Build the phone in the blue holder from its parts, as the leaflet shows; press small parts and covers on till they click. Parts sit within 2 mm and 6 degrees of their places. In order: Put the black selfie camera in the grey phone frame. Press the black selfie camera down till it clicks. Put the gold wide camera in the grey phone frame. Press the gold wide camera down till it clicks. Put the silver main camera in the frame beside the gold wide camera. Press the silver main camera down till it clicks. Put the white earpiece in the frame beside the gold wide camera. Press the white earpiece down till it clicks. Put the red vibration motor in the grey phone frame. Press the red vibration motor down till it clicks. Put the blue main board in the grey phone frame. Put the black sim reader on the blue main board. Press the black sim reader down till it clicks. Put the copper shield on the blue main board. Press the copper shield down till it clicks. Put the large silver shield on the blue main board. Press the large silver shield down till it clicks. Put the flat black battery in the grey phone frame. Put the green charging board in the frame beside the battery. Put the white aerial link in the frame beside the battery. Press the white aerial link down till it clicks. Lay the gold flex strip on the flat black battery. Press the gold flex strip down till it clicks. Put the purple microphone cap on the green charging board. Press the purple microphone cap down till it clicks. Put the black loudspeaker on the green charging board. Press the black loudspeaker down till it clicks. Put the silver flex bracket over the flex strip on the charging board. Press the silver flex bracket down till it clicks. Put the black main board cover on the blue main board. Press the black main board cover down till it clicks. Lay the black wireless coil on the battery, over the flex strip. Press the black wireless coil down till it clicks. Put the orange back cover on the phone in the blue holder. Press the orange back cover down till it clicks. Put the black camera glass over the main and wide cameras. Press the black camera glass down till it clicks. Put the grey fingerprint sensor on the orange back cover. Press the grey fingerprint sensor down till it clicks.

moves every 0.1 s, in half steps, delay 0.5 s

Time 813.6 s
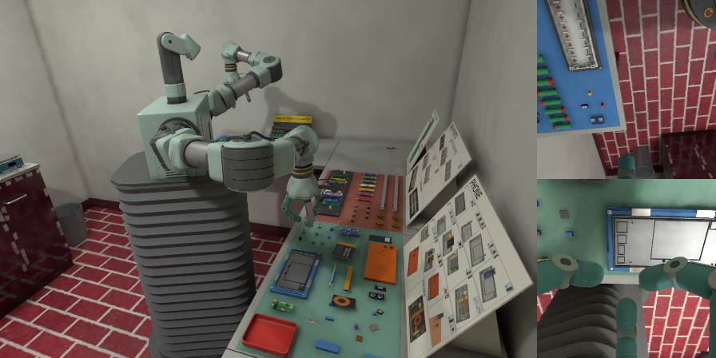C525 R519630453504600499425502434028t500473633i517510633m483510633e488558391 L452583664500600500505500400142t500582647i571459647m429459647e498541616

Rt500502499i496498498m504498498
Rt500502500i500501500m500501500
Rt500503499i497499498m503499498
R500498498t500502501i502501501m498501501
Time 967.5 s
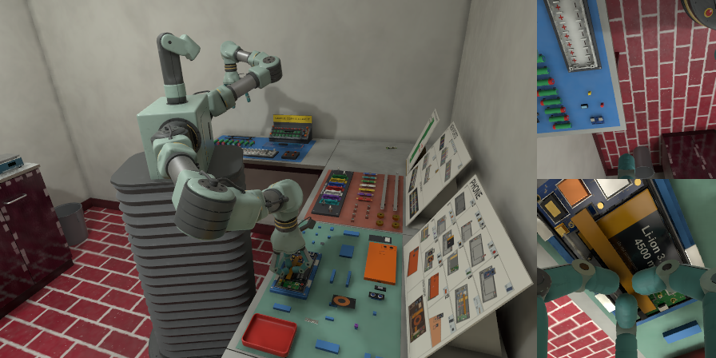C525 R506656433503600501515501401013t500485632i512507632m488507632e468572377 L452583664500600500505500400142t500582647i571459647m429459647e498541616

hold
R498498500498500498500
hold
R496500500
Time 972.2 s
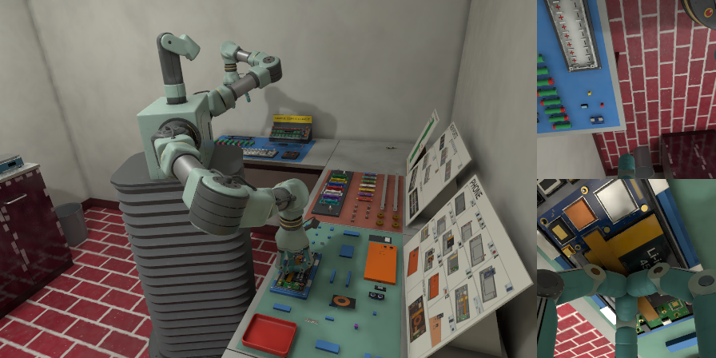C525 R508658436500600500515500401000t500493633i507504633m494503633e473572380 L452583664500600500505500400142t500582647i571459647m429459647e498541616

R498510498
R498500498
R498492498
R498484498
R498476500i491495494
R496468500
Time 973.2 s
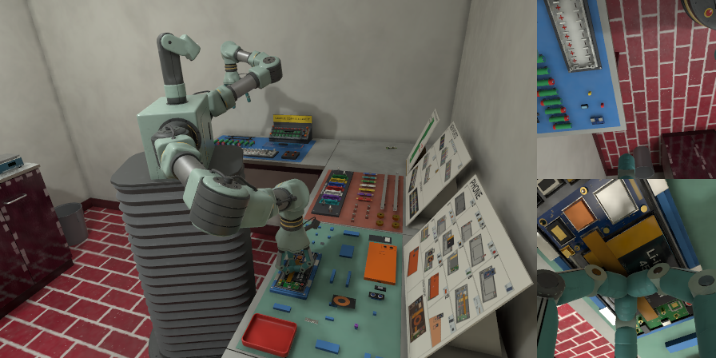C525 R508658436500600500515500401000t500493632i507504633m494503633e473572380 L452583664500600500505500400142t500582647i571459647m429459647e499541616

Rt500502499i496498498m504498497
hold
Rt500502499
R500498498t500501498i497498497
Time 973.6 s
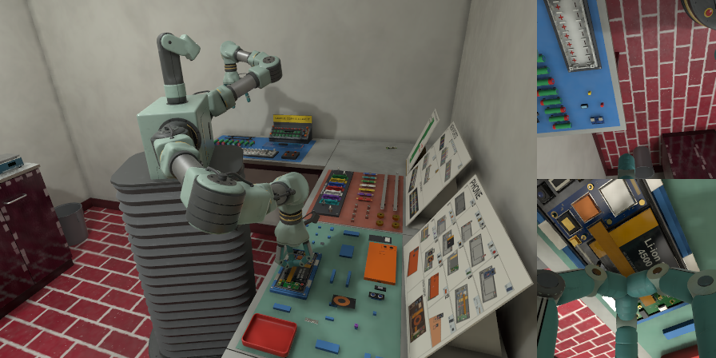C525 R508652436500600500515500401000t500493633i506504633m495503633e472571379 L452583664500600500505500400142t500582647i571459647m429459647e498541616

R507498487500498500500t500499499i499499498m501500498
R518498473t500494500i504502499m496503499
R534498447t500492500i507504499m492505499
R549500426t500493500m493505500
R562500407500498500500e484490495
R569500397t500499500i502501501m498501500
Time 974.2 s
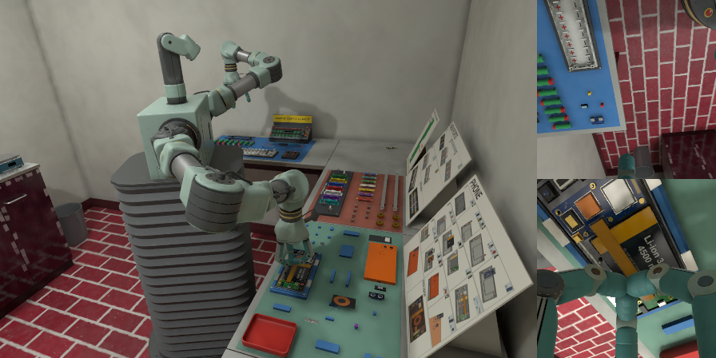C525 R508651436500600500515500401000t500493633i507504633m494504634e472570379 L452583664500600500505500400142t500582647i571459647m429459647e498541616

R575500391
R576498388500498500500
R576500388t500501500m500499500
R575500391
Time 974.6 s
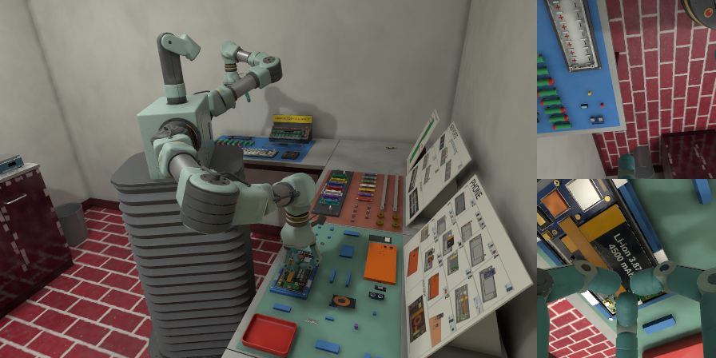C525 R513651428500600501516501401012t500485633i512506632m488507632e469570378 L452583664500600500505500400142t500582647i571459647m429459647e498541616

R569502399498498498500i499500500
R562506411
R542514437
R525520462
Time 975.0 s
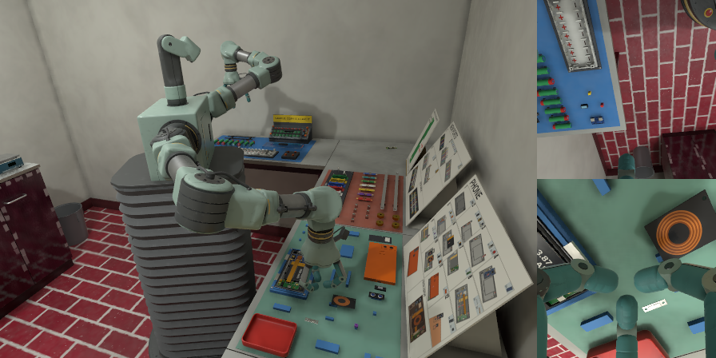C525 R526652410500600501517501401016t500484633i514508633m486508633e468569378 L452583664500600500505500400142t500582647i571459647m429459647e498541615

R509518485
hold
hold
hold
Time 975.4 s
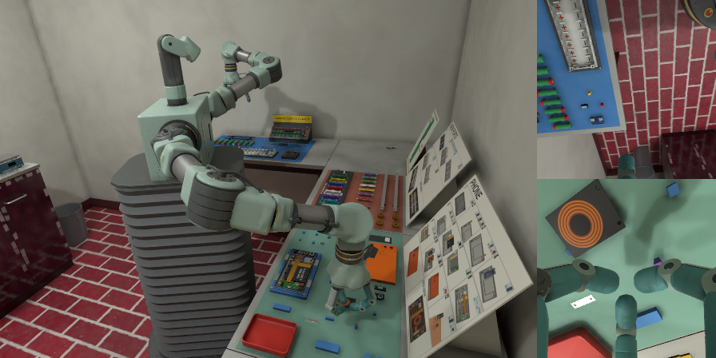C525 R538653392500600501518501402015t500485633i513508633m486508633e473569380 L452583664500600500505500400142t500582647i571459647m429459647e498541615

hold
hold
R498496500
hold
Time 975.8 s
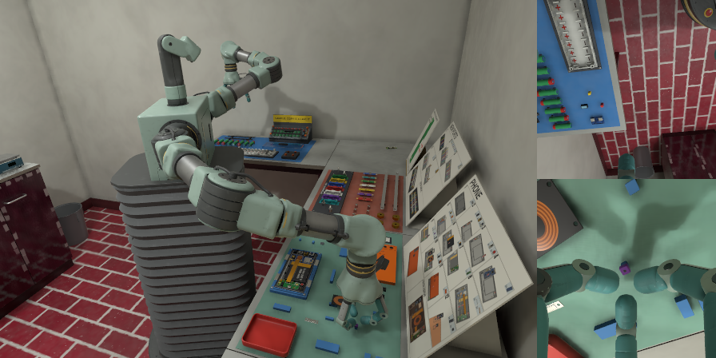C525 R542656387500600500518501402015t500485633i513508633m486508633e476571382 L452583664500600500505500400142t500582647i571459647m429459647e498541616

hold
R498506502500502500500e512496505
R498514504500504500500
R498520506500506500500
R498520506
R498514504500504500500
R498506502
hold
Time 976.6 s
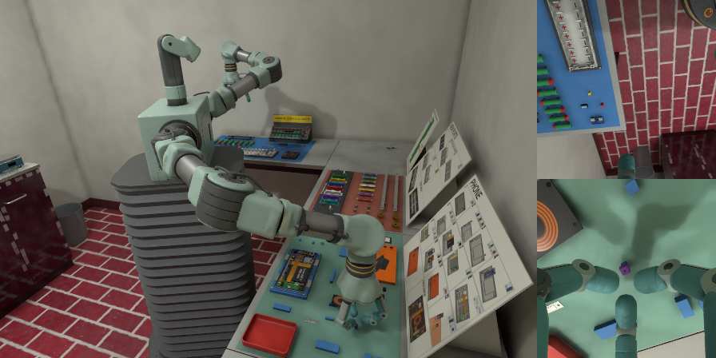C525 R542656388500600500518500402015t500485633i513508633m486508633e476571382 L452583664500600500505500400142t500582647i571459647m429459647e498541616

R498500500
R498498500
hold
hold
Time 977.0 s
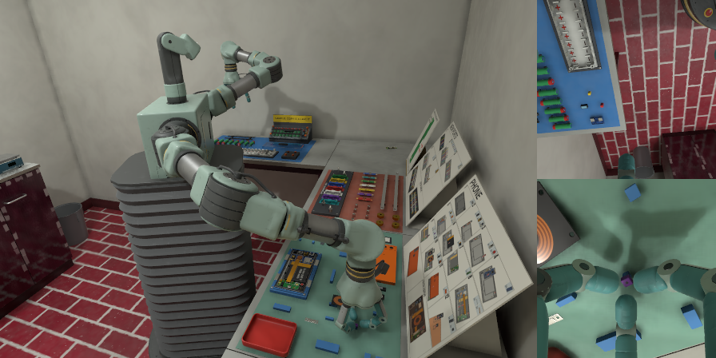C525 R542660388500600500515500401015t500485633i513508633m486508633e478572383 L452583664500600500505500400142t500582647i571459647m429459647e498541616

Rt500504500i496498500m504498500
Rt500505500i495497500
Rt500505500m505498500
Rt500505500i495497500m505498500
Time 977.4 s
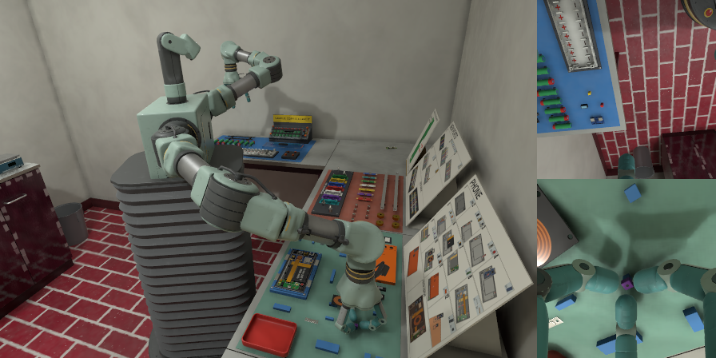C525 R542660388500600500515500401015t500485633i513508633m486508633e478572383 L452583664500600500505500400142t500582647i571459647m429459647e498541616

Rt500505500i495497500m504497500
Rt500500499i499499499m501499499
Rt500501498i498498497m502499497
hold
R498496500i498499498
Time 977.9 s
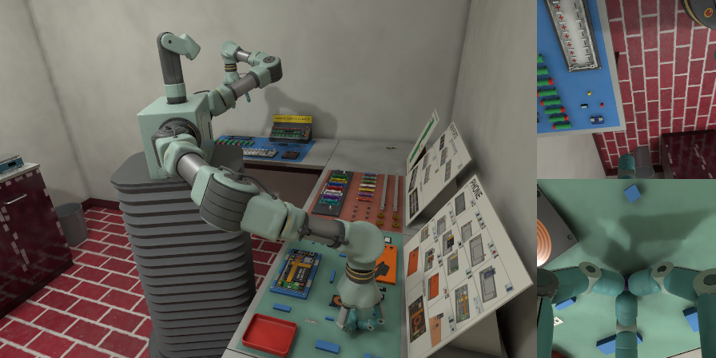C525 R542660388500600500515500401005t500490633i509505633m490506633e478572383 L452583664500600500505500400142t500582647i571459647m429459647e498541616

R498492500
R498490500
R498488502
R498488502
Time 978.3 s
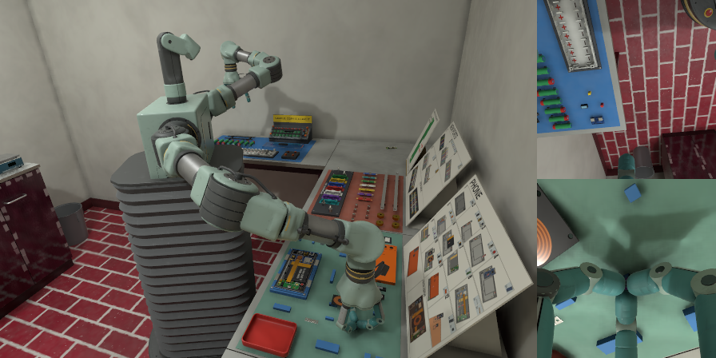C525 R542660388500600500515500401004t500490633i508505633m491505633e478572383 L452583664500600500505500400142t500582647i571459647m429459647e498541616

hold
hold
hold
R496484500
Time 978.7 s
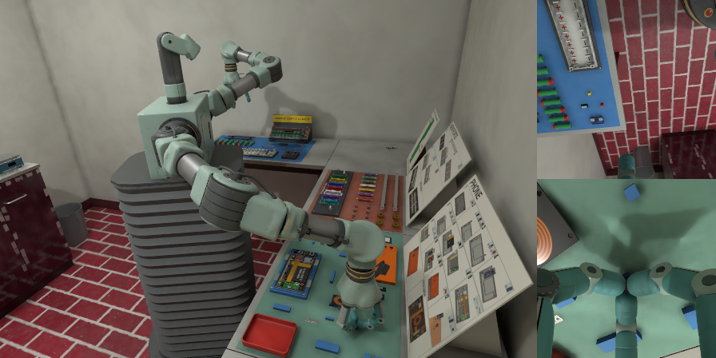C525 R542660388500600500515500401004t500490633i508505633m490505633e478572383 L452583664500600500505500400142t500582647i571459647m429459647e498541616

R492470505
R477462522
R461464541
R438474562
R423484578
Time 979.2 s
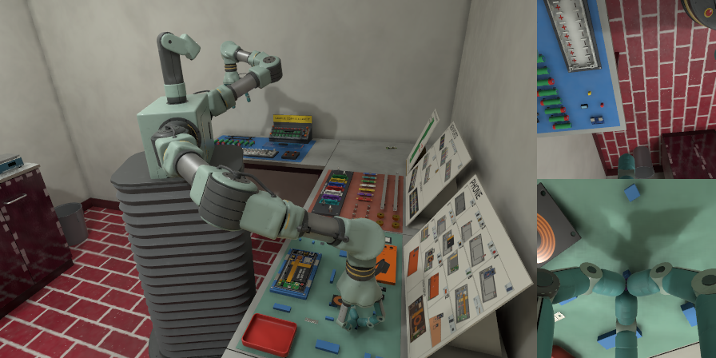C525 R542659388500600500515500401004t500490633i508505633m490505633e477571382 L452583664500600500505500400142t500582647i571459647m429459647e498541616

R416492588
R414496590
R414496590
R414498588
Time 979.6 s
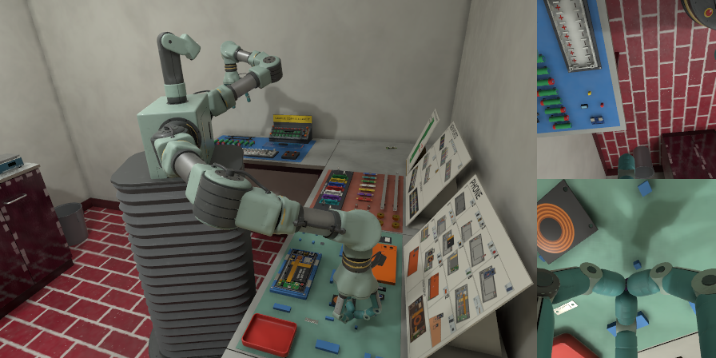C525 R539654391500600500515500401004t500490633i508505633m490505633e474569381 L452583664500600500505500400142t500582647i571459647m429459647e498541616

R422500582
R433504571
R455514547
R474522524
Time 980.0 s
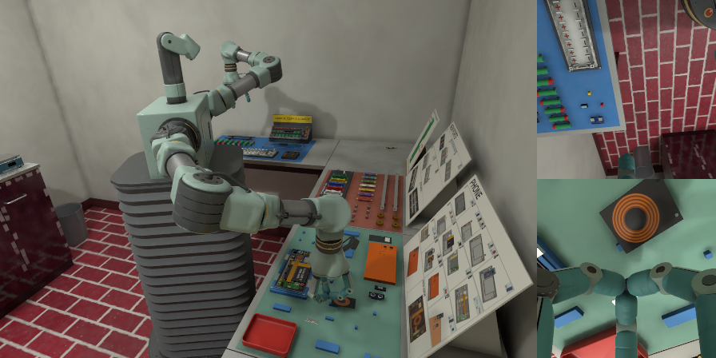C525 R528652403500600500515500401004t500490633i508505633m490505633e466569377 L452583664500600500505500400142t500582647i571459647m429459647e498541616

R489518509
hold
R498500500
hold
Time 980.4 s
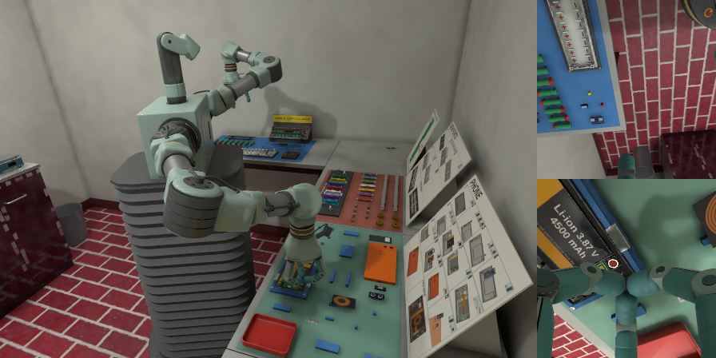C525 R513652419500600500515500401004t500490633i508505633m490505633e463570376 L452583664500600500505500400142t500582647i571459647m429459647e499541616

hold
hold
R500504500
R500508500
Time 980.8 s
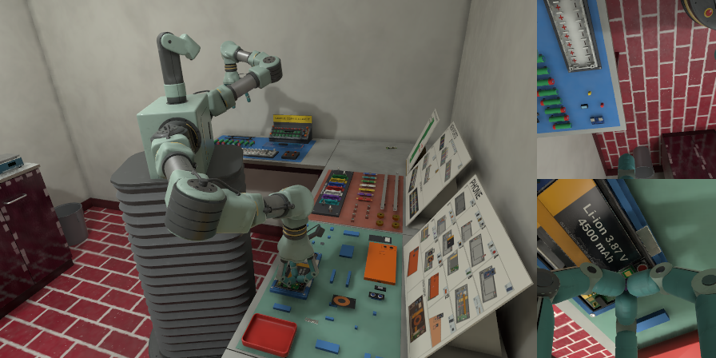C525 R510656423500600500515500401004t500490633i508505633m490505633e464571376 L452583664500600500505500400142t500582647i571459647m429459647e499541616

R500510500
R498506500
R498502500
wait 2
R498500500
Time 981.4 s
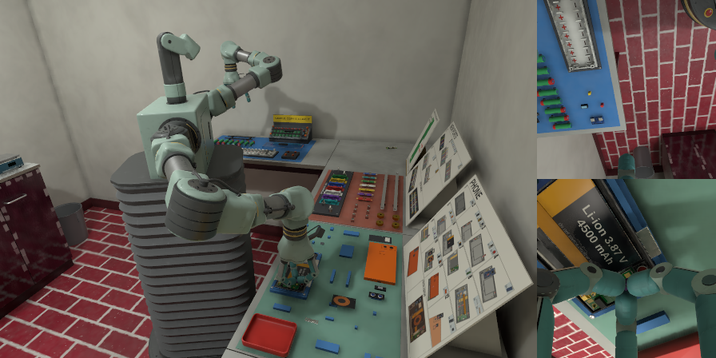C525 R510656423500600500515500401004t500490633i508505633m490505633e464571376 L452583664500600500505500400142t500582647i571459647m429459647e499541616

R498502500
hold
Ri499499499m502500500
Rt500501500m501500500
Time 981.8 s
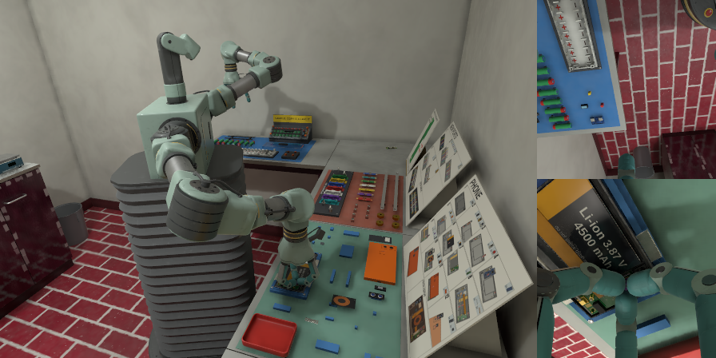C525 R510658423500600500515500401004t500490633i508505633m490505633e464571376 L452583664500600500505500400142t500582647i571459647m429459647e499541616

Rt500499500i501500500m499500500
Rt500497500i502501500m498501500
hold
Ri503502500
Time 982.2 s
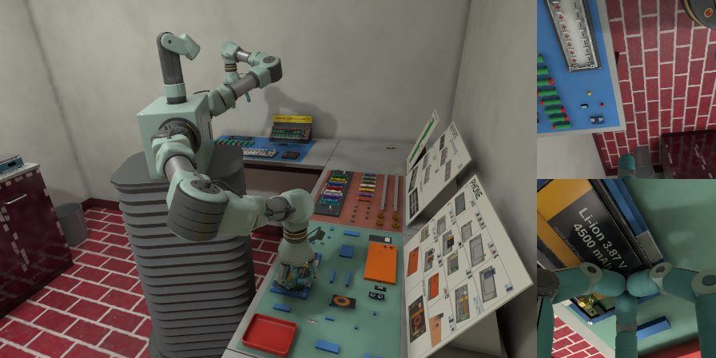C525 R510658423500600500515500401004t500490633i508505633m490505633e464572376 L452583664500600500505500400142t500582647i571459647m429459647e499541616

Ri502501500
Ri501501500
hold
hold
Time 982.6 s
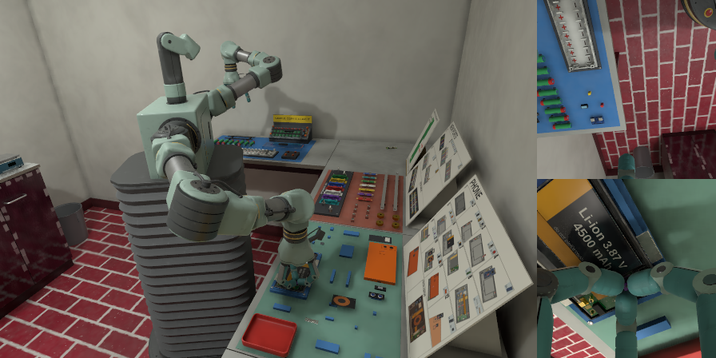C525 R510658423500600500515500401007t500488633i509505633m490506633e464572376 L452583664500600500505500400142t500582647i571459647m429459647e499541616

R498490500
R498484500t500504500i496498500m504498500
R498484500t500505500i495497500m505497500
Rt500505500
R500496500t500505500i495497500m505497500
Rt500501499i498499498m502499498
R500502500t500503498i496498497m504498497
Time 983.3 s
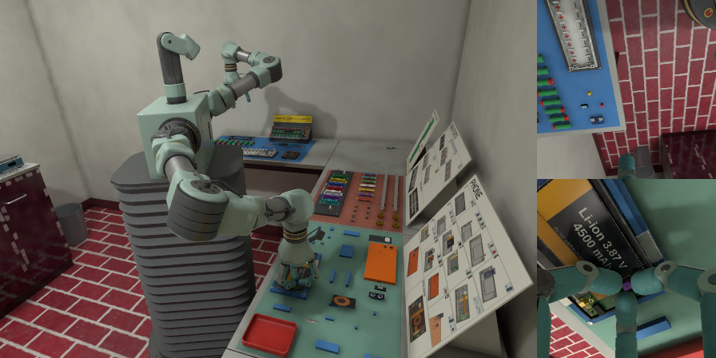C525 R510658423500600500515500401010t500487633i511507633m489506633e464572376 L452583664500600500505500400142t500582647i571459647m429459647e499541616

R498508500t500503498i495497497m505497497
R498512500500500498500
R498514500i496497497
R498514500
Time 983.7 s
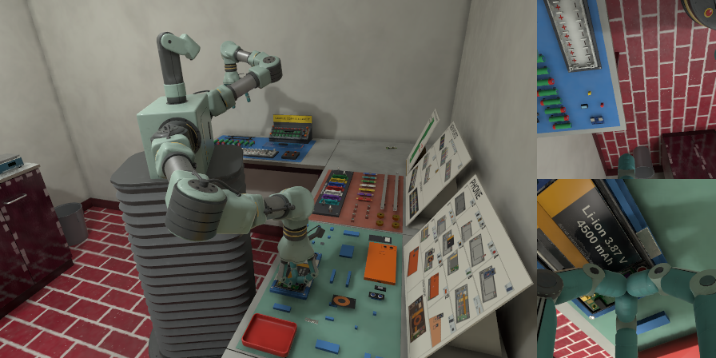C525 R510656423500600500515501401000t500492633i507504634m493504634e464571376 L452583664500600500505500400142t500582647i571459647m429459647e499541616

R498518500t500505497i494496495m507496495
R498520500t500507496i491494494m509495494
Ri491494494
Rt500505497
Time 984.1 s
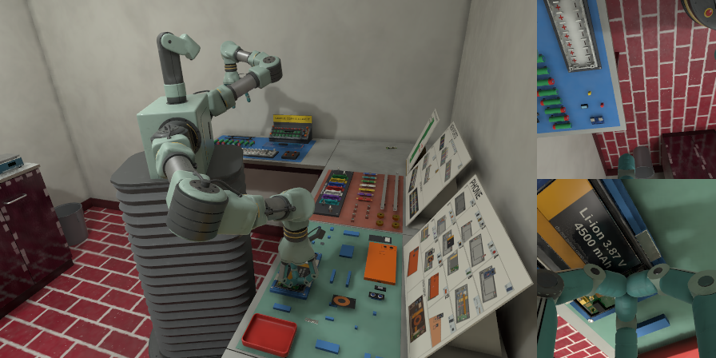C525 R510657423500600500515500401000t500492633i506504634m493504634e464572376 L452583664500600500505500400142t500582647i571459647m429459647e499541616

hold
R498508500
R498498500e506494502
R498490500e502492500
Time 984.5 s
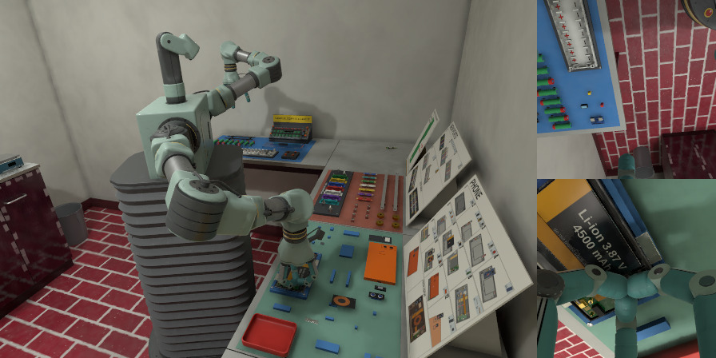C525 R510658423501600500515500401000t500494632i507504632m493504632e464572376 L451583664500600500505500400142t500582647i571459647m429459647e499541616

R498482500e500492500
R496474500e496492496
R494468500e492492499
R496466500e494490498
R498470498e496492498
R500478500e500494500
